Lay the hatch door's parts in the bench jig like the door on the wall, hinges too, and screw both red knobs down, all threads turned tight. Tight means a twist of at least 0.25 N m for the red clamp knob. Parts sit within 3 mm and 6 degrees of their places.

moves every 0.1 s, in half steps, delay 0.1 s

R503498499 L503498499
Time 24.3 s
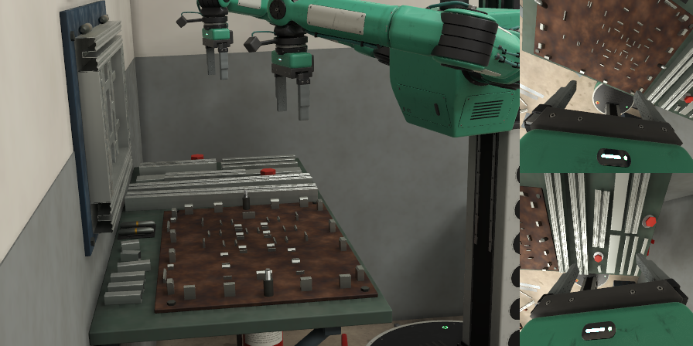C515 R471569770500600500467500594110e520527848 L515572640500600500467500594110e590531587

B503503501
B510510503
B521520505
B531529507
B539537509
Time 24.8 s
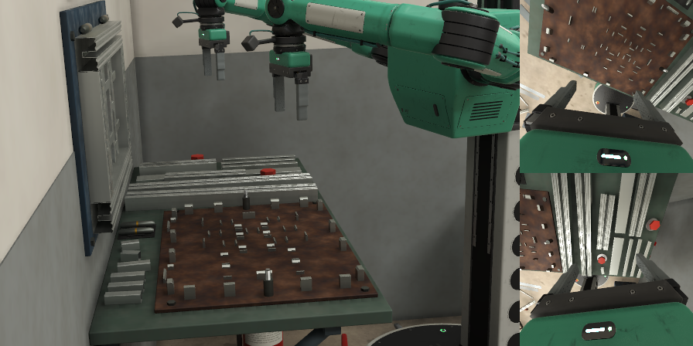C515 R466569760500600500465500594110e514527837 L512571630500600500466500594110e587531577

B543542510
B545544511
B544543511
B541539510
B534533508
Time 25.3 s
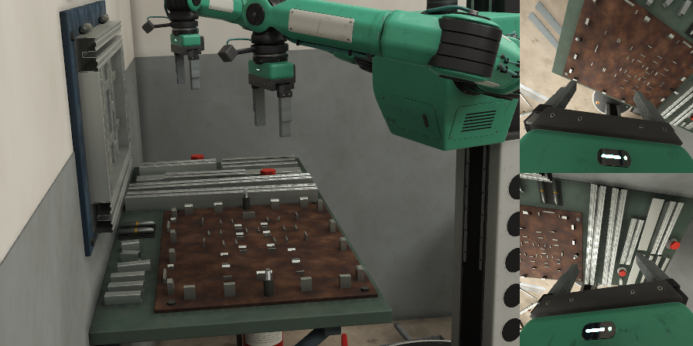C515 R451569724501600500462500592110e497527805 L502572596500600500462500593110e580531547

B526525507
B516516504
hold
hold
hold
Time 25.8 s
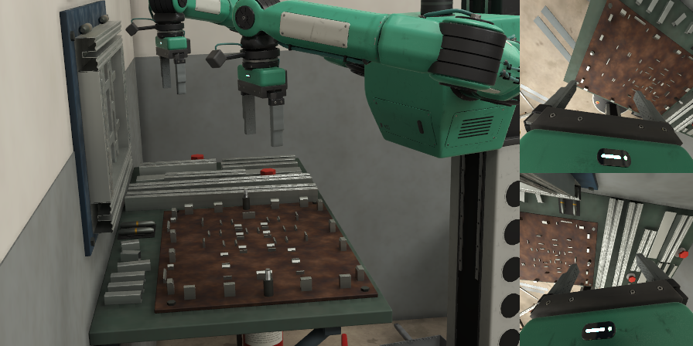C515 R447569712501600501461500592110e491527794 L500572585500600500461500592110e578531537

hold
hold
hold
hold
hold
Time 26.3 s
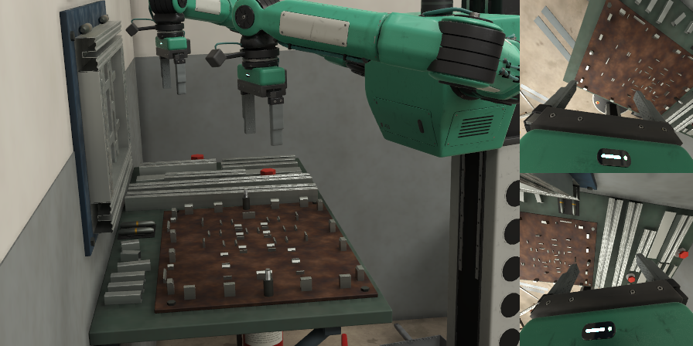C515 R447569713501600500461500592110e491527794 L499572585500600500461500592110e578531537

hold
hold
R514498520500502500484 L499500495499486502474
R530498544500506500469 L496498488498472503460
R549498574500510500500 L494496482496456502460
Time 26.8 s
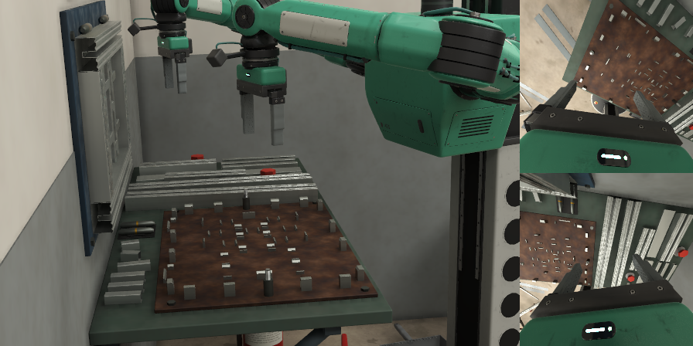C515 R449569717501600500462500593079e494529798 L499572584499600499453500588110e578531537

R561498593500512500484 L492496479495442504460
R568498609500514500500 L488498474492432505500
R572498613500516500500 L485498470492430505500
R572498616501516498500 L485498470492428505460e493484508
R574502614501516498500 L488500469492428505460
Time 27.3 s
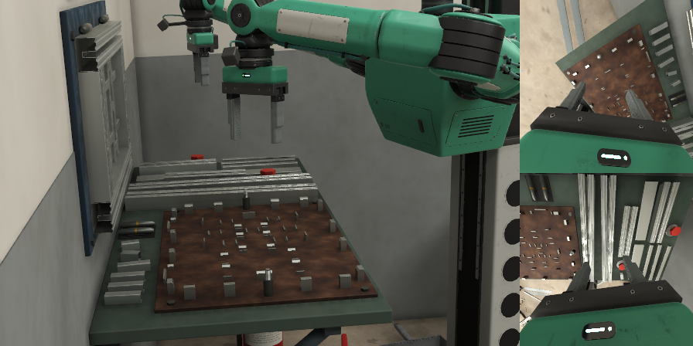C515 R464569741500600500473500596063e508537816 L496571578498600494415502553070e578530537

R569522610501516498500 L488498469493428503462
R566550600501514498500 L490498470493428503500
R552582580501510498500 L488498469492428502500
R540606561501508498500e585556530 L491500469491428499500
R532620547500508500500 L491500469492428498500
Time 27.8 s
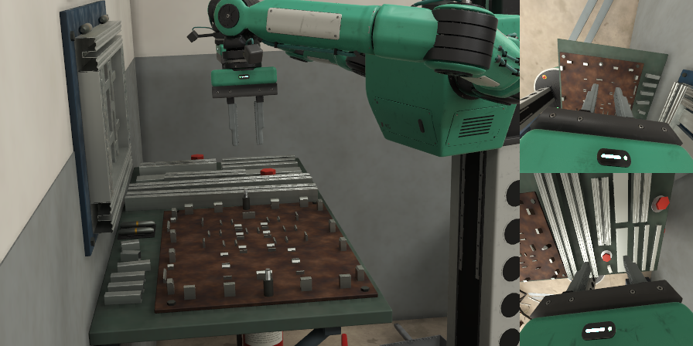C515 R479581766501600500484500599063e534553833 L492571571503599487401502490031e575527539

R528622543502506501500 L490500470492428498500
R530622544502506501500e574526517 L491498472492428498500
R530620544500506500500e565524511 L493498473492428498500e479492515
R529612541500506500500e559520507 L492498474493428496500e478478522
R524598533e544510505 L490498473494428494500e478472524
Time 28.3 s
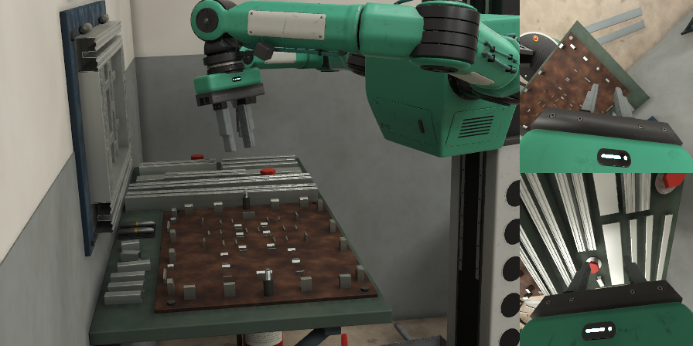C515 R486614778501600500490500600063e555563838 L489571563515598487427502431031e570526543

R520574526500502500500e528504503 L490498473496428495500e475484522
R513548517500502500500e516502500 L492498474497428493500e475500518
R507522509 L492498474497428493500e474504517
R503506502 L491500476497428493500e474496520
R503498499 L490500478500428493500e475492522
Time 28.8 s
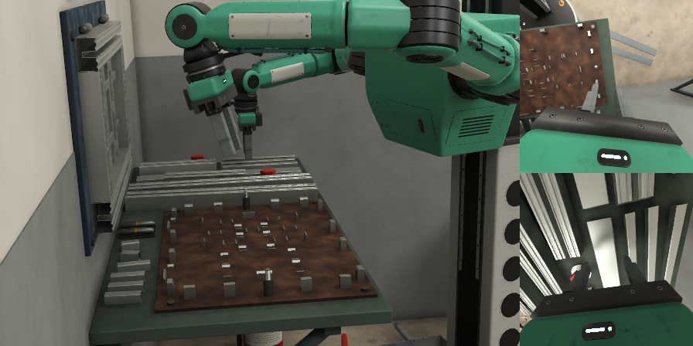C515 R489628783501600500492500600063e563564839 L486571556528596499491502400031e563522549

L488496477500428493500e477500519
L488496477500428493500e477510514
L488500477501428494500e480514509
L487500478503428495500
L486498477503428495500
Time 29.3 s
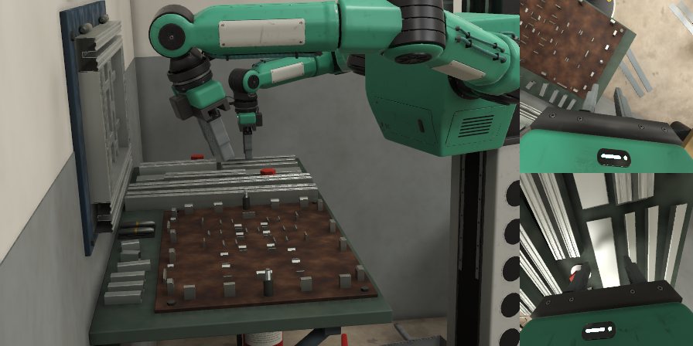C515 R489628783501600500492500600063e563564839 L482571551529594518548502412031e560523551

L485498479506428494500
L485500479508428495500
L484506476507428497500
L482510475507428497500
L482520475505428499500
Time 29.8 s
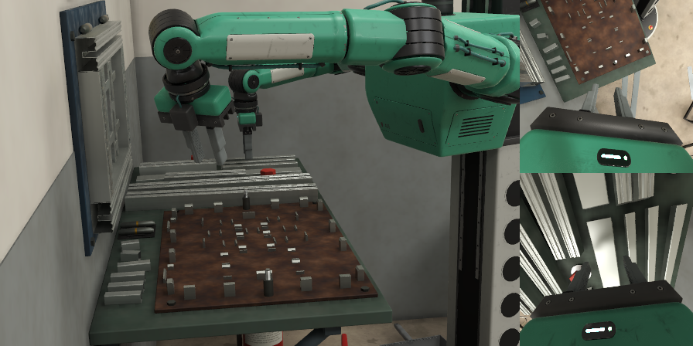C515 R489628783501600500492500600063e563564839 L478572546515591538592502460031e559527550

L480530474507428500500
L480540474508428502500
L479550473507428504500
L480558471506428506500
L478562470506428506500
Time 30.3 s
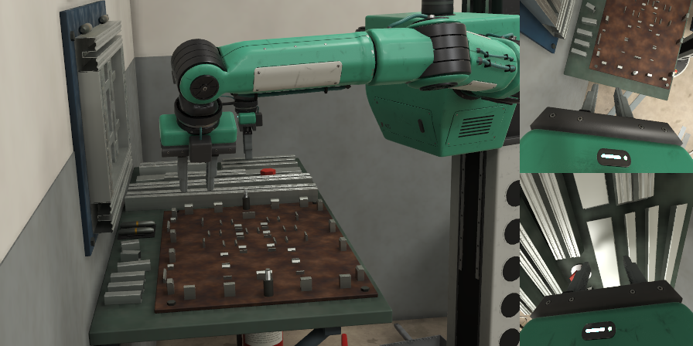C515 R490628783501600500492500600063e563564839 L471582539486589544597503524031e567532543

L479562469508428507500
L479564469508426507500
L480564467508428507500
L480562467506428506500
L481564465506428506500
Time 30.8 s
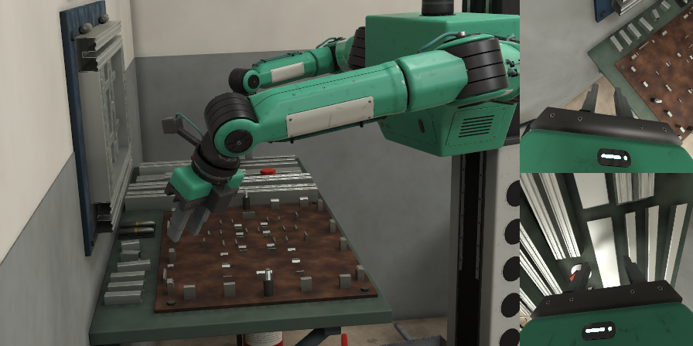C515 R490628783501600500492500600063e563564839 L465599530456585531562504578031e578538535

L484562465506428506500
L485560467506432506500e492494505
L487552471506440506500e481484512
L490538478504454505500e476486513
L496524484502468504500
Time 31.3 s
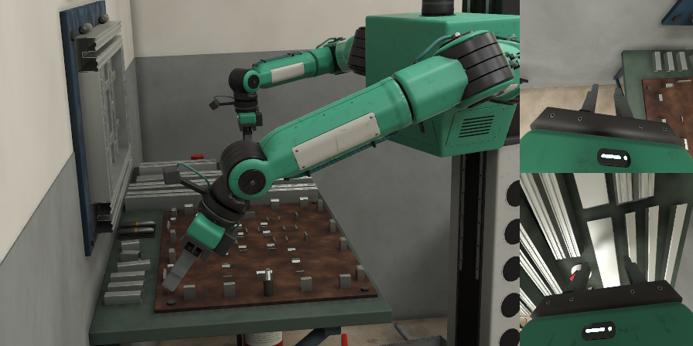C515 R490628783501600500492500600063e563564839 L461615522442581504508501600031e579538535

L500512493501484503500
L502502497500494500500
hold
hold
hold
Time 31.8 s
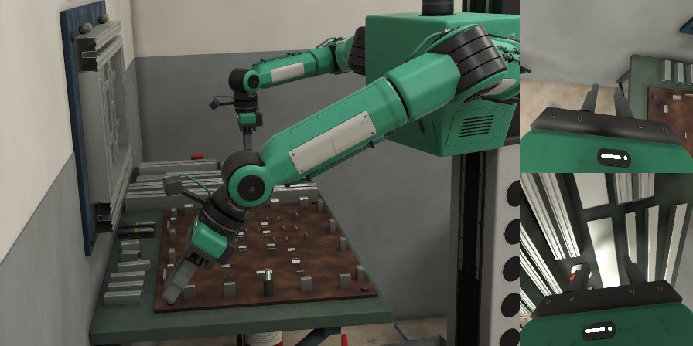C515 R490628783501600500492500600063e563564839 L460617520441581498497500600031e577536536

hold
hold
R503496499 L504496500
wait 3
R507516500
R514536499500502500500
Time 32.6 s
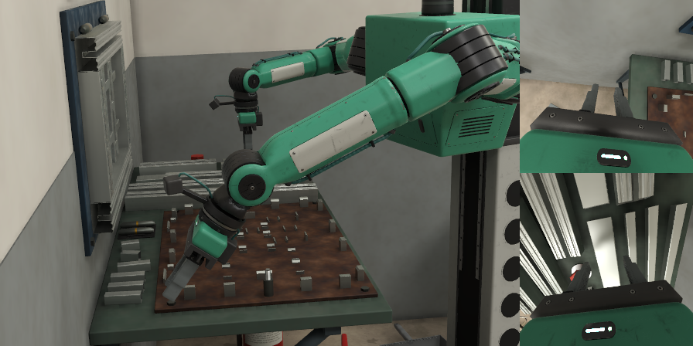C515 R490628783501600500492500600063e563564839 L460617520441581498498500600031e577536536

R517550499
R515552498
R510544499501500503500
R504534500
R503518499
